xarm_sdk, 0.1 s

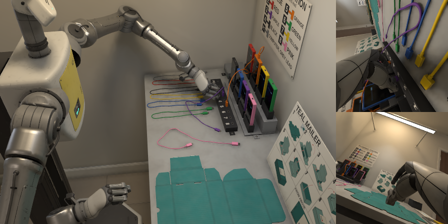R 277 -237 94, 84 31 -44, 47 -2 88, 9, tips 17 33 122, 18 68 124, 7 47 81, -11 44 71. L 712 339 47, 85 2 -52, 1 100 6, 7, tips 17 -35 122, 18 -67 124, 7 -48 69, -11 -46 62. Base. Camera 398 -912 1025, 3 76 -65, 100 -8 -4
right.set_servo_cartesian([276.9, -236.7, 94.3, 116.8, -9.3, 105.6])
right.set_gripper_position(73)
right.move_thumb(16.7, 32.6, 122.0)
right.move_index(18.0, 68.4, 123.8)
right.move_middle(7.2, 47.0, 80.6)
right.move_ring(-10.7, 43.8, 71.5)
left.set_servo_cartesian([712.2, 339.5, 46.9, 173.2, 58.2, 173.6])
left.set_gripper_position(57)
left.move_thumb(17.1, -34.8, 122.0)
left.move_index(18.3, -67.3, 123.6)
left.move_middle(7.2, -48.5, 69.2)
left.move_ring(-11.2, -45.7, 61.8)
base.move(0.0, 0.0, 0.0)

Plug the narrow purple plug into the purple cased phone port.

right.set_servo_cartesian([276.8, -236.6, 94.1, 116.7, -9.3, 105.6])
right.move_thumb(16.9, 32.7, 122.0)
right.move_index(17.9, 68.3, 123.8)
right.move_middle(7.1, 47.1, 80.7)
right.move_ring(-10.8, 44.0, 71.2)
left.set_servo_cartesian([697.4, 331.8, 56.3, 170.3, 50.1, 161.6])
left.set_gripper_position(58)
left.move_thumb(17.2, -34.7, 122.0)
left.move_index(18.4, -67.1, 123.6)
left.move_middle(7.2, -48.6, 76.2)
left.move_ring(-11.3, -44.7, 67.9)
